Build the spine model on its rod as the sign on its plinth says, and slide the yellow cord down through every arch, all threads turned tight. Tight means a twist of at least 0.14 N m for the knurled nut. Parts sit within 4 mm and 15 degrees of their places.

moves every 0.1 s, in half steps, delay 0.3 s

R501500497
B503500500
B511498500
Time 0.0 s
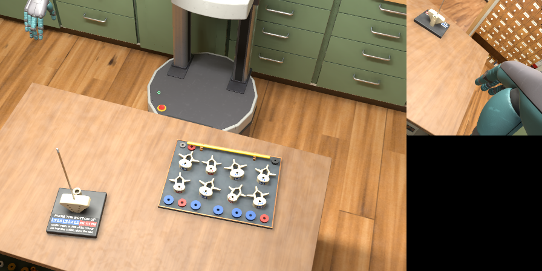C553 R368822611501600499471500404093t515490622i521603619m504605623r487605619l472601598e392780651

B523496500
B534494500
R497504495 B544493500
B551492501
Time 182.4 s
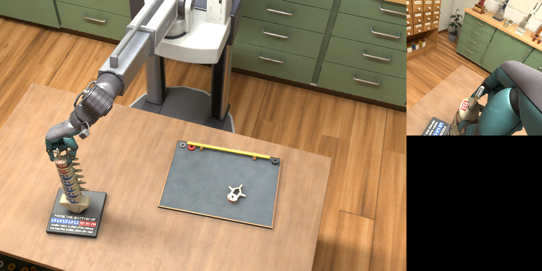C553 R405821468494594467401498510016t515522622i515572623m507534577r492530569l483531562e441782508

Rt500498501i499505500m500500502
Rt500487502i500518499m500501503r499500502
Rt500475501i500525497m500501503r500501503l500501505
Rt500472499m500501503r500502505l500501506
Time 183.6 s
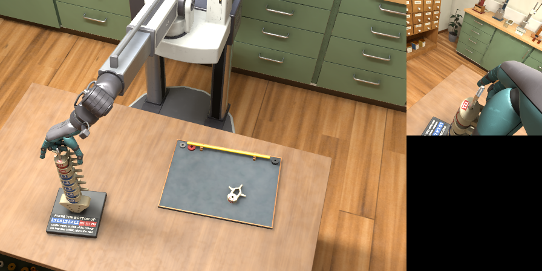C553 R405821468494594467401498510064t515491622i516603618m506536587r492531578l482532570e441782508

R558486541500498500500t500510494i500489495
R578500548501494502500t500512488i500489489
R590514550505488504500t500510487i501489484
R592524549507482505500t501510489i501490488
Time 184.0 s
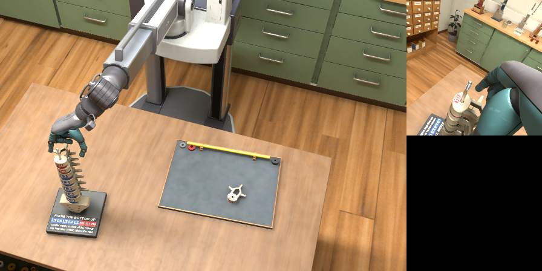C553 R411816472494594467401498510046t515503622i515592621m506536587r492531578l482532570e445779512

R591532547512478505500t501509493i501490494
R590536546512474505500t501510495i501490498
R591538543513472507500t501510497i501494499
R591540543513468507500t501504498i501494499
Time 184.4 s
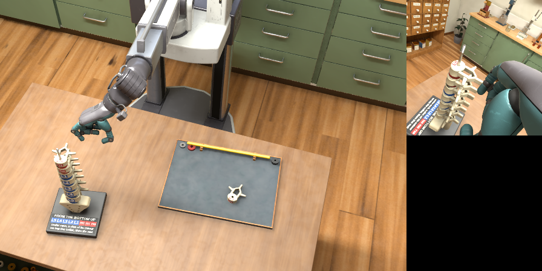C553 R430820483494595470400494500026t516516608i516578606m506536587r492531578l482532570e460781524

R587540540516466507500t501504500
R584542540516466507500
R583542538516466507500t500501500i500499500
R581540537514466508500t500501499i500497499m500500499r500499499l501500499
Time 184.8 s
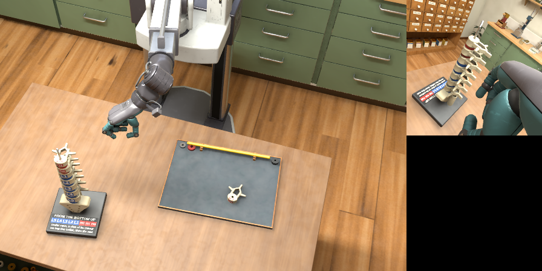C553 R449828492495597477403490478013t517525604i517570605m506536587r492531578l482532570e476789536

R578540536514466508500t500499500i500499500m500501500r499500500l501500501
R577542535516466507500
R577542535515466506500t500503499i500497499m500500499r500500499l501500500
R577542535515466506500t500502500i500500501m500500501r501500500l500501500
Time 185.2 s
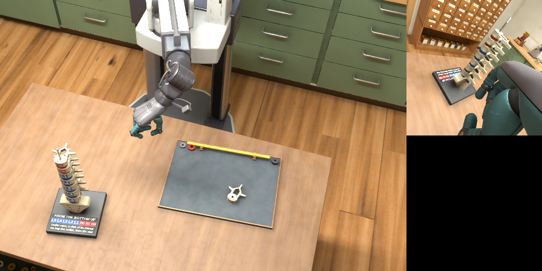C553 R467836501492599486412487454010t517527604i518567605m506536586r492531578l482532570e489796546

R577544535516466507500
R577546535514466508500i500502501l500500501
R580550535514466508500i500501500r499500500
R580552535516466507500
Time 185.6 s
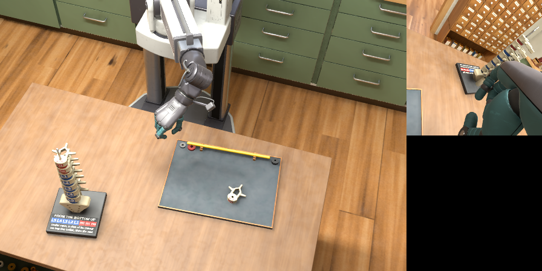C553 R484845508489599494427488432008t517528604i518566605m506536586r492531578l482532570e499803555

R582556536516466507500
R582558536513468507500
R580560535512470505500
R578564536512474505500
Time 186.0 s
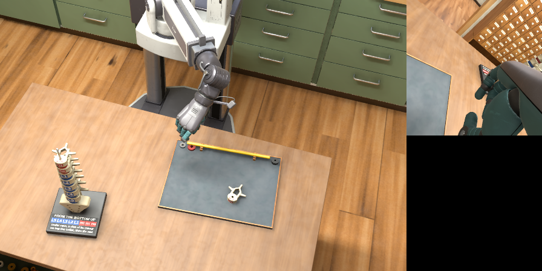C553 R501856516482598501447492416008t517529604i518567605m506536587r491531578l481532571e511810563

R576568533511478503500
R572574530508480502500
R561572527505486502500
R547568522
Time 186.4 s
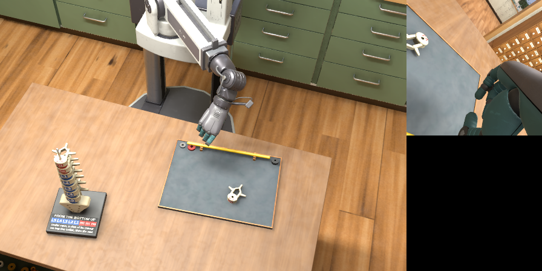C553 R519869524477597505466497406008t517528604i518567605m506536587r491531579l481532571e522820570

R531556515
R519542510
R509526504
R503510501502500499500
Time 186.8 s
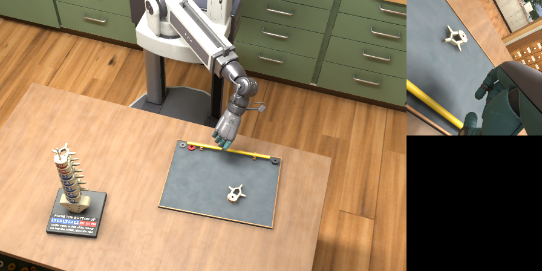C553 R531884529474596506474499403008t517528604i518567605m506536587r491531579l481532571e532831574

hold
hold
hold
R500510500
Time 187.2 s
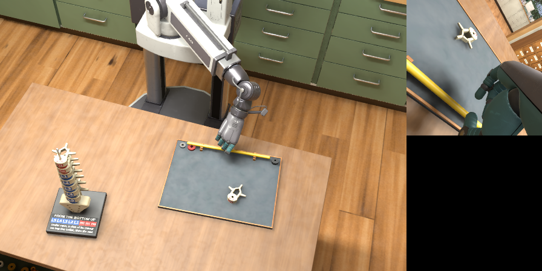C553 R533889530475596507474500404008t517528604i518567605m506536587r491531579l481532571e534836575

R505520502
R505530502
R504532500
R502526499
R500516500
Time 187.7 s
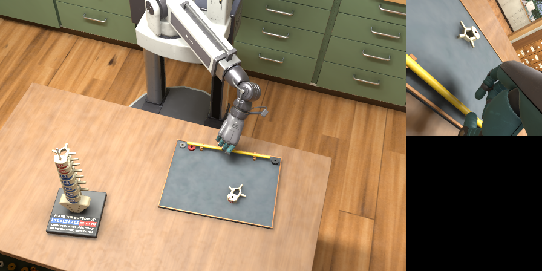C553 R534891531475597507474500404008t517528604i518567605m506536587r491531579l481532571e535838575

hold
R497502499
hold
hold
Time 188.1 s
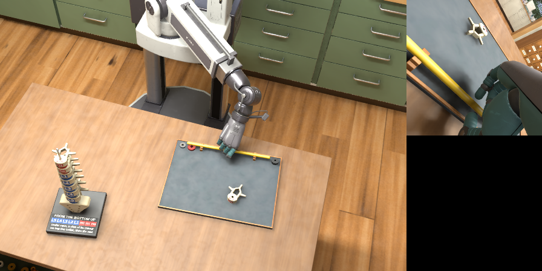C553 R535896531475597507474500404008t517528604i518567605m506536587r491531579l481532571e536842575

Rt500503500i500496499
Rt500505500i500495499
hold
Ri501495499
Ri501495499
Rt500501500
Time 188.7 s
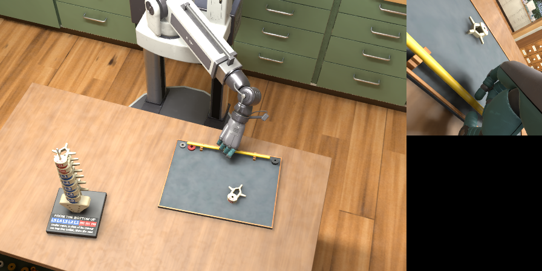C553 R535897531475597507474500404005t517531604i518565605m506536587r491531579l481532571e536842575

Rt500502500i499500500
Rt500503500i500501500
Rt500504500
Rt500504500
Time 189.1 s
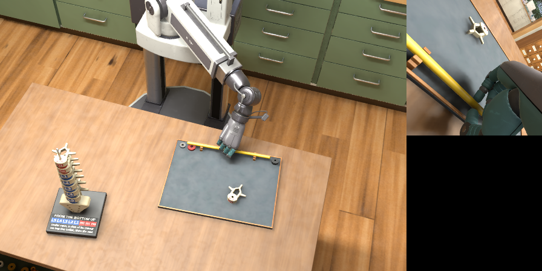C553 R535897531475597507474500404000t517534604i519560604m506536587r491531579l481532571e536842575

hold
Rt500503500
Rt500498499i500499499
Rt500500498i500496498m500499498r500499497l501500498
